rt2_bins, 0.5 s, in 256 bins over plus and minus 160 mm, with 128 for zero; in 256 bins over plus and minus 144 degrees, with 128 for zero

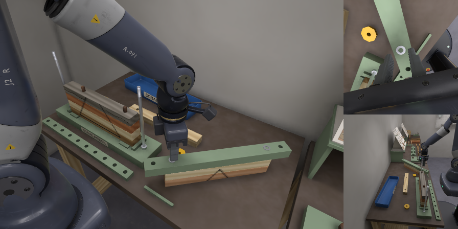R 348 -143 928, 1 -1 -100, -69 -72 0, 30. Base. Camera 26 -363 1363, 64 45 -62, 58 -81 2

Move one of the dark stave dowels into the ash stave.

0 161 173 181 128 128 128 176 128 128 128
